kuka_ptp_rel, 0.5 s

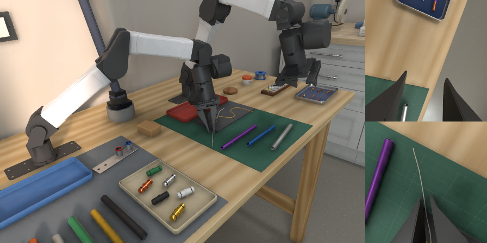R joints 66 58 45 72 107 -62, 341 113 15, 30 -6 -95, -77 -61 -20, 13. L joints -1 28 78 63 107 -83, 492 402 110, 18 30 -94, 96 14 23, 55. Camera 801 -412 417, -66 59 -47, 69 72 -7

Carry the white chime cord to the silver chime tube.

R: PTP_REL {A1 0.09, A2 -0.23, A3 0.80, A4 -0.52, A5 0.05, A6 0.08}
R: GRIP(0.0)
